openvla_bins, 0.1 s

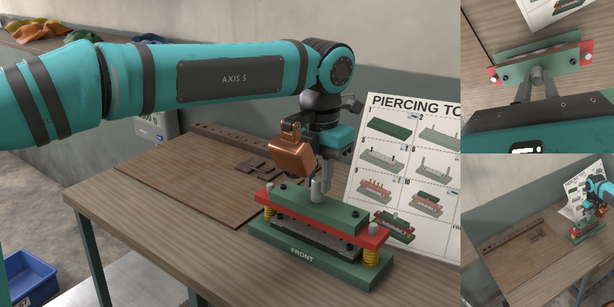R 165 55 797, 6 89 45, 71 28 -65, 24. Base. Camera 572, -6 -89 -45

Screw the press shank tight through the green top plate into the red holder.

128 128 128 128 129 128 90 128 128 128
